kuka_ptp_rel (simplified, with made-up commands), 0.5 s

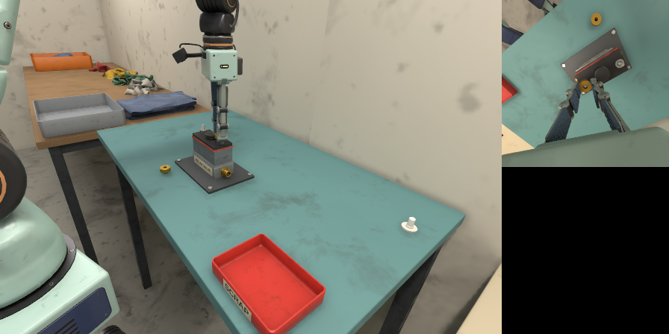R joints 12 17 17 104 -6 59 45, 484 23 986, 0 0 -100, 60 80 0, 26. Torso joints 307. Base. Camera -9 -376 1220, 75 46 -47, 54 -84 3

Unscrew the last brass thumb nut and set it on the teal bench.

PTP_REL {A1 9.29, A2 1.29, A3 11.27, A4 -0.17, A5 -4.11, A6 0.48, A7 -56.25}
GRIP(20.4)
